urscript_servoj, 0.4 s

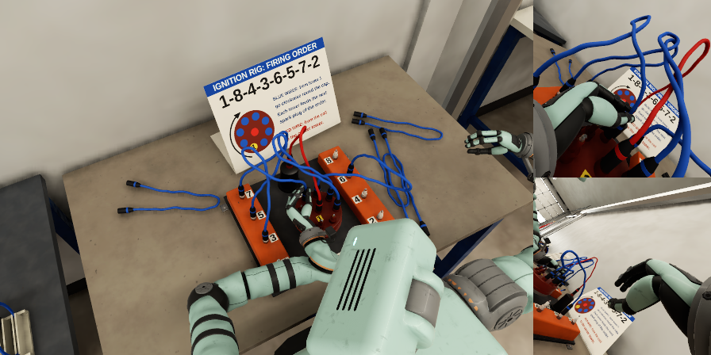R joints -10 78 12 60 -36 113 41, 356 -549 236, 51 71 -48, 24 42 87, 22, tips 12 22 104, 20 57 105, 5 57 105. L joints 62 10 -83 97 -2 -112 -139, 474 -128 164, 70 -71 5, -71 -70 -1, 1, tips 16 -33 105, 22 -45 106, 6 -47 107. Torso joints 248. Base. Camera 4 189 1052, 52 -23 -83, -44 -90 -3
servoj([-0.1711, 1.3660, 0.2110, 1.0531, -0.6342, 1.9670, 0.7233]) # right
rq_move(185) # right
set_thumb([0.012, 0.022, 0.104]) # right
set_index([0.020, 0.057, 0.105]) # right
set_middle([0.005, 0.057, 0.105]) # right
servoj([1.0892, 0.1751, -1.4471, 1.6956, -0.0360, -1.9479, -2.4302]) # left
rq_move(253) # left
set_thumb([0.016, -0.033, 0.105]) # left
set_index([0.022, -0.045, 0.106]) # left
set_middle([0.006, -0.047, 0.107]) # left
set_torso([0.248])
set_base([0.000, 0.000, 0.0000])

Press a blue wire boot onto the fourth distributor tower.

servoj([0.0293, 1.4005, 0.0238, 0.8309, -0.9084, 2.2222, 0.5163]) # right
rq_move(83) # right
set_thumb([0.013, 0.004, 0.104]) # right
set_index([0.020, 0.075, 0.105]) # right
set_middle([0.005, 0.075, 0.105]) # right
servoj([1.0893, 0.1798, -1.4408, 1.7105, -0.0180, -1.9491, -2.4451]) # left
rq_move(255) # left
set_thumb([0.013, -0.033, 0.103]) # left
set_index([0.020, -0.049, 0.105]) # left
set_middle([0.005, -0.049, 0.104]) # left
set_base([0.000, 0.000, -0.0003])
